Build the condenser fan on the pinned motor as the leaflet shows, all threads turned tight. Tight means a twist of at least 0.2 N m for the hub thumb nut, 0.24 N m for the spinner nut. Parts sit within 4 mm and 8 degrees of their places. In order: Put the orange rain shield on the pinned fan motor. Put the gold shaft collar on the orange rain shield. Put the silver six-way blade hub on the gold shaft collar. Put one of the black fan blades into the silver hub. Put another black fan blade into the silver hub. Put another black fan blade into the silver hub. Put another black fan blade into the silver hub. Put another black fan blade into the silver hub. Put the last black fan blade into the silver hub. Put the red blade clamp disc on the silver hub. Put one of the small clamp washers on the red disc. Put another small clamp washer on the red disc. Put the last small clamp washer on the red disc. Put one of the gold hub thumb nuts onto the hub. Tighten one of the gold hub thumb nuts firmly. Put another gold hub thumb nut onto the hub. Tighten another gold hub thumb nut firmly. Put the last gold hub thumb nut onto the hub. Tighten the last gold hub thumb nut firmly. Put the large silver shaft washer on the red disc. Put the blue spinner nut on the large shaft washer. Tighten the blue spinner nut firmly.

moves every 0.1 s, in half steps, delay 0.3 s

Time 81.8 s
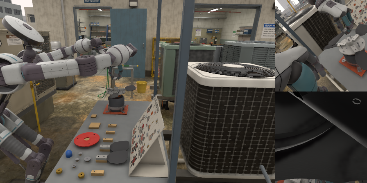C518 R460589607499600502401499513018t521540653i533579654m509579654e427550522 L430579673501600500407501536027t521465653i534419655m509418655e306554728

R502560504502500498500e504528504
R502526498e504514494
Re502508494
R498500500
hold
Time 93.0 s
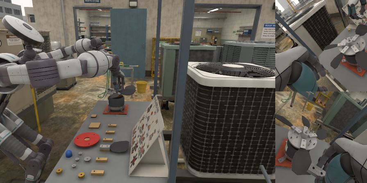C518 R470599560500600498542501591018t522539653i533577654m509577654e407543437 L431579673501600500407501536027t521465653i534419655m509418655e306553728

R508534611e539502595
R508550581502504498500e529512572
R505552542e517524537
R503542512e507520511
R502526496500500498500
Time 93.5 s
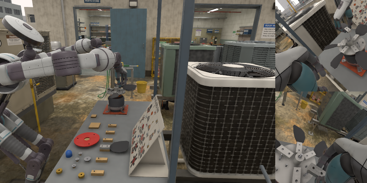C518 R472601593501600498549501587018t522539653i533577654m509577654e420538465 L431579673501600500407501536027t521465653i534419655m509418655e306554728

R502508496
hold
hold
R504502498
R506506496502500502500
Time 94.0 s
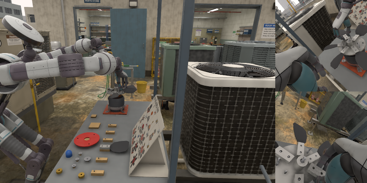C518 R473610598502600499550500587018t522539653i533577654m509577654e422542470 L431579673501600500407501536027t521465653i534419655m509418655e306554728

R504506496
R502506498
R500504500
R500508500
R500510500
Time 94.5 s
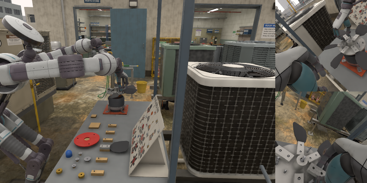C518 R474611598501600499550500587018t522539653i533577654m509577654e422543469 L431579673501600500407501536027t521465653i534419655m509418655e306554728

R500512500
R500512500
R500512500
R500508500
hold
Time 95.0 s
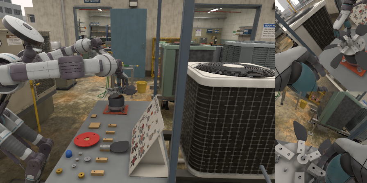C518 R474613598501600499550500587018t522539653i533577654m509577654e423544469 L431579673501600500407501536027t521465653i534419655m509418655e306554728

hold
R500502500
Rt501514496i499493498m499493497
Rt499500500i500499500m500499500
Rt500499500i500501500m500501500
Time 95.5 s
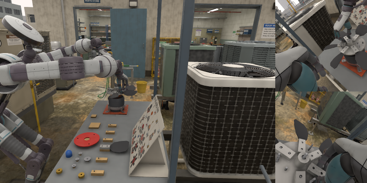C518 R474615598501600499550500587018t521539653i533577654m509577654e423545469 L430579673501600500407501536027t521465653i534419655m509418655e306554728

hold
Rt501500500i500501500m500501500
Rt500499500i500501500
Rt500497500i500503500m500503500
R500502500i500503500
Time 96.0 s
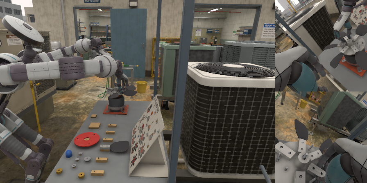C518 R474615598501600499550500587022t521537653i533579655m509579655e423545469 L430579673501600500407501536027t521465653i534419655m509418655e306554728

hold
Rm500500499
R500492500t501498500
R500476500
R501452492t500496500i500503500m500503500e493472491
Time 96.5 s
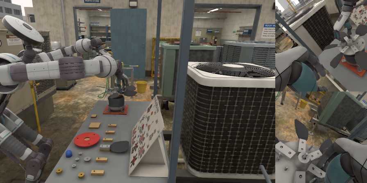C518 R474615598501600499550500587026t521535653i533582654m509582655e423545469 L430579673501600500407501536027t521465653i534419655m509418655e306554728

R497426480t500498500i500502500
R496420450500496500500
R490440411500494500500e466484419
R491466377500490500500e456502394
R488490361500488502500e448516386
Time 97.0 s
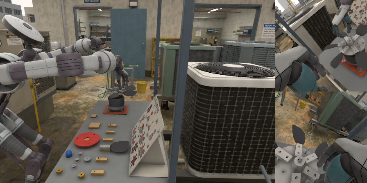C518 R474603596501600499549500587032t522532653i533584655m509584654e421541467 L431579673501600500407501536027t521465653i534419655m509418655e306553728

R488508357500484502500e446532390
R488522361500484502500e442540393
R488530363500482502500e439542401
R488536363500482502500e437542407
R486542363498482502500e434544415
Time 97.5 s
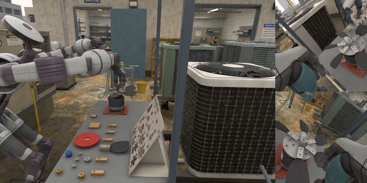C518 R471599564502600500540499592032t522532653i533584655m509584654e410542443 L431579673501600500407501536027t521465653i534419655m509418655e306554728

R488544363498484502500e433540423
R488548365498484502500e437538433
R490552365500484502500e436536439
R490554367500484502500e438536445
R490554369500484502500e439530451
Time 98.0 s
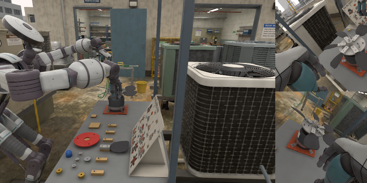C518 R468608530501600500526499597032t522532653i533584655m509584654e394552419 L431579673501600500407501536027t521465653i534419655m509418655e306553728

R487560371498482502500e443528458
R487558371498482502500e450522466
R487564373498484502500e450522468
R489568375498488502500e456518473
R490572385498490502500
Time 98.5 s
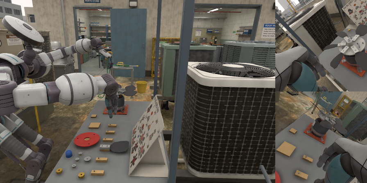C518 R466620500501600501513499599032t522532653i533584655m509584654e378561405 L431579673501600500407501536027t521465653i534419655m509418655e306554728

R491570399
R493564427500496500500
R495552460
R499534488
R500516500
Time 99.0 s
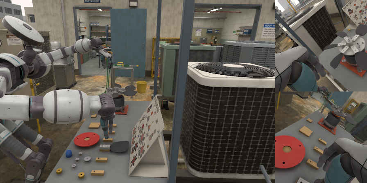C518 R463637470500600501502499600032t522532653i533584655m509584654e367566398 L431579673501600500407501536027t521465653i534419655m509418655e306554728

hold
hold
hold
hold
R502518500498500502500
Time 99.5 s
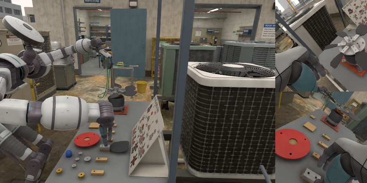C518 R462645465500600501502499600032t522532653i533584655m509584654e366569397 L431579673501600500407501536027t521465653i534419655m509418655e306554728

R502536500
R502546500e512506507
R500540498
R500524498
hold
hold
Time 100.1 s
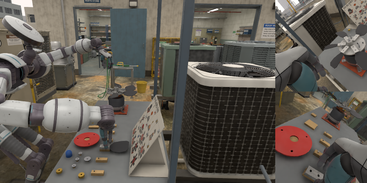C518 R463650465499600500501500600032t522532653i533584655m509584654e367570398 L431579673501600500407501536027t521465653i534419655m509418655e306554728

Rt500502500i500499500m500499500
Rt500505500i500495500m500496500
Rt500505500
Rt500504500i500495500m500495500
Rt500504500i500495500m500495500
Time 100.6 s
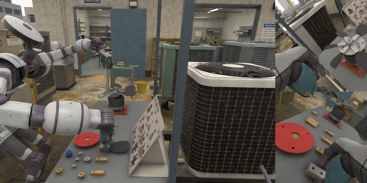C518 R463653465499600500502500600032t522532653i533584655m509584654e368571399 L431579673501600500407501536027t521465653i534419655m509418655e306553728

Rt500501500i500495500m500495500
Rt500505499i500498499m500499499
Rt501516495i499494497m499495497
Rt502526491i498489496m499491495
Rt503527491i498487496m499488495
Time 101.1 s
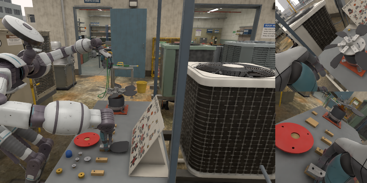C518 R463653465500600500502500600021t522536654i534578655m509578655e368571399 L431579673501600500407501536027t521465653i534419655m509418655e306553728

Ri498486496
Rm499488495
hold
hold
R500482500
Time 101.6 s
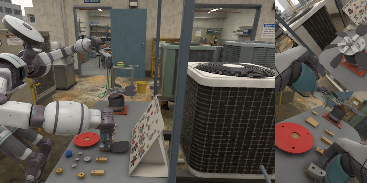C518 R463653464500600500502500600018t522539653i533578654m509578654e368571399 L431579673501600500407501536027t521465653i534419655m509418655e306553728

R500462502500502500500
R499428516500506500500
R495406536500514500500
R491396568500530500500e481468489
R487406589500546500500e479468488
R487426597500556500500e483472491
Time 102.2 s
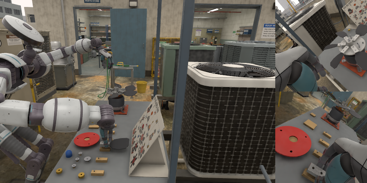C518 R463646465499600500503500600018t522539653i533578655m509578654e366569398 L431579673501600500407501536027t521465653i534419655m509418655e306553728

R489442591502558500500e490480495
R490456587502558500500e500482500
R490460583502558500500e506480502
R488466585500556498500
R488468585500554498500
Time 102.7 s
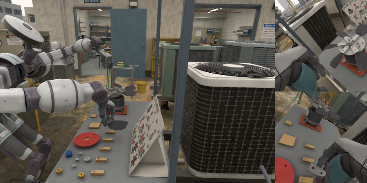C518 R460625486499600499541501591018t522539653i533578655m509578654e363562396 L430579673501600500407501536027t521465653i534419655m509418655e306553728

R488470587500556500500
R489472589500558500500
R489472593500560500500
R489472599500564498500
R488472607500568498500
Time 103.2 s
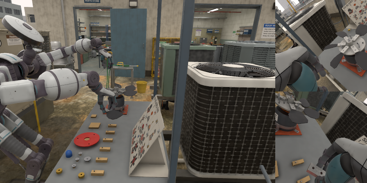C518 R457616507498600499580502561018t522539653i533578655m509578654e369557399 L430579673501600500407501536027t521465653i534419655m509418655e306553728

R486474613498570500500e628466618
R486476615498570502500e630460640
R486480615496570502500e627464658
R486482615496572500500t502525491e616472671
R484484615496572500500e601478680
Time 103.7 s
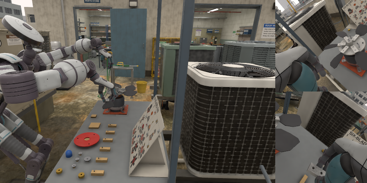C518 R453609532499600501600501508018t522539653i533578655m509578654e394552419 L430579673501600500407501536027t521465653i534419655m509418655e306554728

R483486617498570502500e583478685 Le498500500
R483488619498570502500e565468687 Le498502500
R483492623496568502500e542438692
R480494631496562502500e518406694
R480498635498552502500e494392692
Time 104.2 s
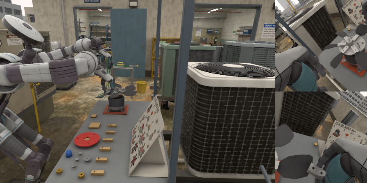C518 R450604561499600501586501448018t521539653i533578655m509578654e420545460 L431579673501600500407501536027t521465653i534419655m509418655e306553728

R483508617498534502500e482414661
R488520587498518500500e477438621
R495530546500506500500e487474567
R499532514e498500526
R502524498
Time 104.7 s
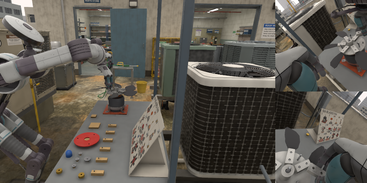C518 R445604593498600499551500414018t521539653i533578655m509578654e423525507 L430579673501600500407501536027t521465653i534419655m509418655e306553728

hold
hold
hold
hold
hold
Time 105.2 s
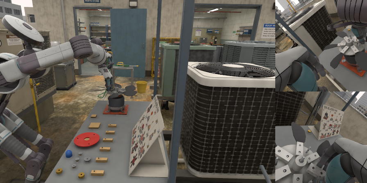C518 R445610598498600499549500413018t521539653i533578655m509578654e422523516 L431579673501600500407501536027t521465653i534419655m509418655e306553728

hold
R500498498
hold
hold
R500500500
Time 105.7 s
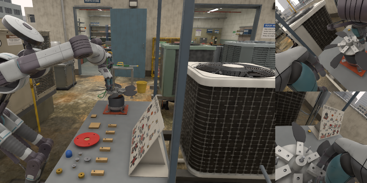C518 R444610598498600500549500413018t521539653i533578655m509578654e422523516 L431579673501600500407501536027t521465653i534419655m509418655e306553728

hold
R500502500500502500500
R500506502500504498500
R500510504
R500510502
R500510500500500498500
R500512500
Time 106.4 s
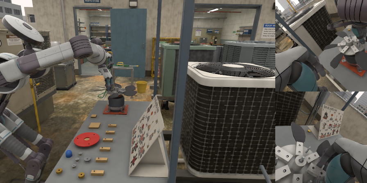C518 R445610598499600500548500412018t521539653i533578655m509578654e422523516 L431579673501600500407501536027t521465653i534419655m509418655e306553728

R500512500
R500512500
R500510500
hold
R500502500
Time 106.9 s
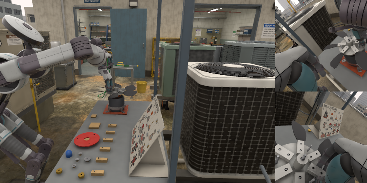C518 R445613599500600500548500412018t521539653i533578655m509578654e422525517 L431579673501600500407501536027t521465653i534419655m509418655e306553728

hold
hold
hold
hold
hold
hold
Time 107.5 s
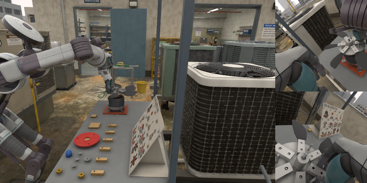C518 R445614599500600500548500412018t521539653i533578655m509578654e422526517 L430579673501600500407501536027t521465653i534419655m509418655e306553728

hold
Ri498485495m500489496
hold
hold
hold
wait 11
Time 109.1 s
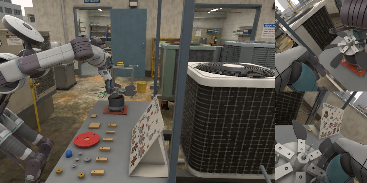C518 R445614599500600500548500412018t521539653i533578654m510578654e422526517 L430579673501600500407501536027t521465653i534419655m509418655e306553728

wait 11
Rt503524492m498488495
hold
hold
hold
hold
Rt501512497i500492498m500494498
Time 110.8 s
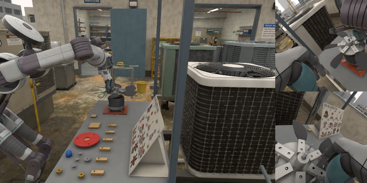C518 R445614599500600500548500412018t521539653i533578654m508578654e422526517 L430579673501600500407501536027t521465653i534419655m509418655e306553728

Rt501500500i500499500m500499500
Rt500499500i500501500m500501500
hold
Ri500501500m500501500
Rt500499500i500501500m500501500
Ri500502500m500502500
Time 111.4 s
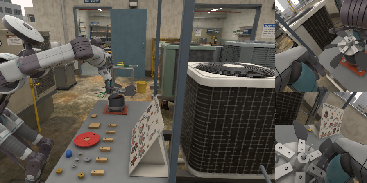C518 R445614599500600500548500412021t521537653i533579655m508579655e422526517 L430579673501600500407501536027t521465653i534419655m509418655e306553728

Rt500498500i499503500
R500496500
R500484500m500499500
R500462498t500496500i500503500m500502500
R498440494502498500500t500493500i501506500m500506500e485454487
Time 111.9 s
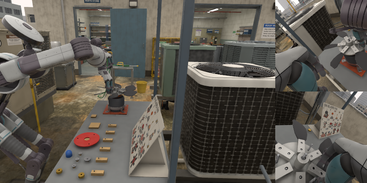C518 R445614599500600500548500412024t521536653i532581655m509581655e422526517 L430579673501600500407501536027t521465653i534419655m509418655e306553728

R496430476500492500500t500490500i501509500m500510500e472422474
R492434449500484500500t500489500i501510500m500511500e470420446
R488452421500474500500t500489500i501511500m500511500e477442406
R485478397500460502500t500489500i500511500m500511500
R484500385500448502500t500488500i500511500m500511500e489504345
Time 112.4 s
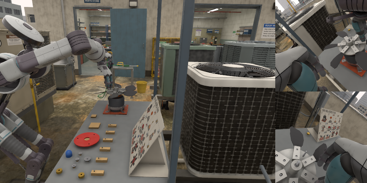C518 R444602596500600500551500414042t521527653i533590655m509589655e419517514 L431579673501600500407501536027t521465653i534419655m509418655e306553728

R485516381500440500500t500488500i500511500m500511500e482518330
R484526385500436500500t501488500i500511500m500511500e469520325
R482532386500434500500t501489500i500510500m500511500e455528324
R480536388500434500500t500490500i500509500m500510500e441536323
R482540390500436500500t500494500e429548324
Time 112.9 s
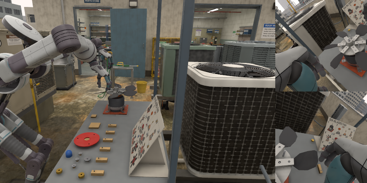C518 R440600569500600500582500442077t521509653i534607655m509607655e415511481 L431579673501600500407501536027t521465653i534419655m509418655e306553728

R484542395500438500500e416558327
R485544399500440502500e406570335
R485544401500440502500e391574344
R487548401502440500500e378580357
R487550403502440500500e371578372
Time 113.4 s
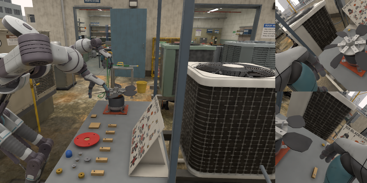C518 R436609544500600500600500491100t521498653i534618655m509618655e400521437 L430579673501600500407501536027t521465653i534419655m509418655e305553728

R489550405502442500500
R489550409500444502500
R490548413500448502500
R490548419500452502500
R492550421500454500500e419564460
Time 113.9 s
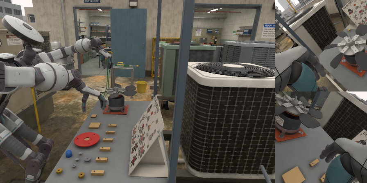C518 R432622518500600500588500547100t521498653i534618655m509618655e370540403 L430579673501600500407501536027t521465653i534419655m509418655e306553728

R490558417500456500500e424568466
R489566409500460502500
R488568417500472502500
R491562435500484500500
R493552463500492500500
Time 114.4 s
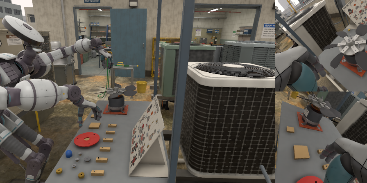C518 R429635497500600500561500579100t521498653i534618655m509618655e347557389 L431579673501600500407501536027t521465653i534419655m509418655e306554728

R497538486
R500522500
hold
hold
hold
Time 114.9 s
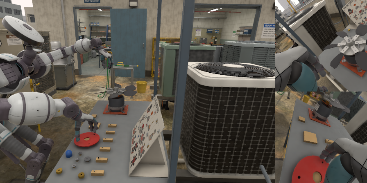C518 R427649486500600501552500585100t521498653i534618655m509618655e338563387 L430579673501600500407501536027t521465653i534419655m509418655e306554728

Rt500499500i500502499
Rt500490499i499512496m500506498
Rt498477493i498525488m499514494
Rt499468486i497533482m498532484
Rt502470481i497528481m497533481
Rt500481485m498522486
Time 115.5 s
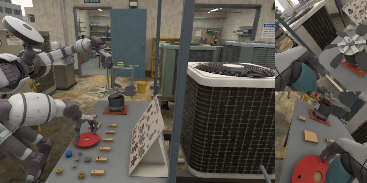C518 R427649486500600500552500585106t521495653i533622653m509620654e338563387 L431579673501600500407501536027t521465653i534419655m509418655e306554728

Rt500492490i499507493m499512491
Rt500497495
hold
R500508500t500503502i500498503m500496504
R500526502t500505504i500496505m500495505
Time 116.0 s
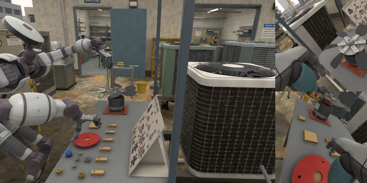C518 R427649486500600500552500585119t521457632i530658631m506658634e339563387 L431579673501600500407501536027t521465653i534419655m509418655e306554728

R500542502t500505504i500496505m500495505
R500546500t500504504i500495505m500495505
R500536500t500504505i500494505m500495504
Rt500504505
Rt500502501
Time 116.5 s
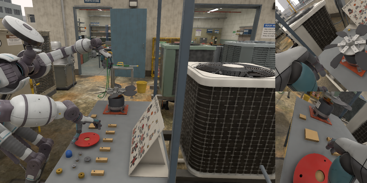C518 R427654486499600500552500585119t522460633i530656635m506656636e340563387 L430579673501600500407501536027t521465653i534419655m509418655e306554728

Rt500499499
R500500500t500502502i500497503m500497503
Rt500504503i500495504m500495504
Rt500504503i500495504m500495504
Rt500503502i501494504m500495504
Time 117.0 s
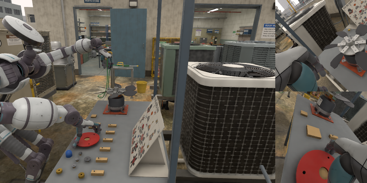C518 R427658486500600500552500585119t522464638i529650639m506651640e342564388 L431579673501600500407501536027t521465653i534419655m509418655e306554728

Ri501495504m500495504
Rt500502501i500495504m500495504
Rt500503502i500501500m500495504
Rt500505502m500495503
Rt500501500i500501498m500494503
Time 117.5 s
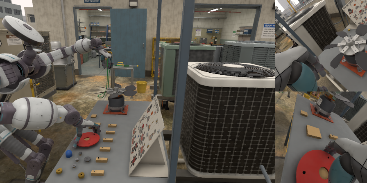C518 R427658486500600500552500585119t522469642i530643645m506644646e342564388 L431579673501600500407501536027t521465653i534419655m509418655e306554728

Rt500502500i500495502m500498500
Rt499505502i500492504m500497500
Rt499509504i500491504m500496500
Rm500495501
hold
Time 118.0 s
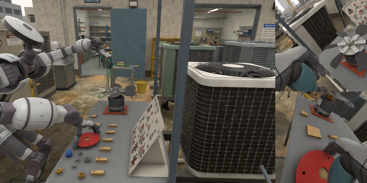C518 R427658486500600500552500585119t522472643i530641646m506639650e342564388 L431579673501600500407501536027t521465653i534419655m509418655e306554728

hold
R500486500
R500468506
R496442530
R492426560
R492416586
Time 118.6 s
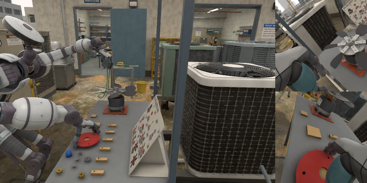C518 R427658486499600500552500585119t522474645i530641647m506639650e342564388 L431579673501600500407501536027t521465653i534419655m509418655e306554728

R493416602
R496416610500498500500
R502418614
R505422617
R511426617e608444562
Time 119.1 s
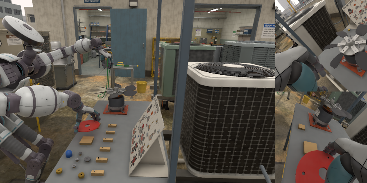C518 R426640501500600500552500585119t522474645i531641647m506639650e348560390 L430579673501600500407501536027t521465653i534419655m509418655e306554728

R515428617e605438568
R519428618e603436578
R521434618500498500500e600444586
R529434618e594446589
R533438619502498500500e587446597
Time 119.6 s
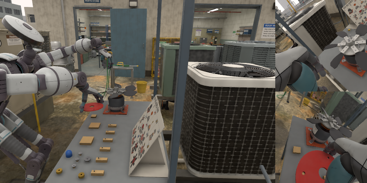C518 R428620530500600499552501586119t522474645i531641647m506639650e374547403 L431579673501600500407501536027t521465653i534419655m509418655e306553728

R537442619e581452602
R541444619e575456606
R545450620t499506502i499493503m501494501e568460609
R551454620502498498500e562464613
R556464618e558478615
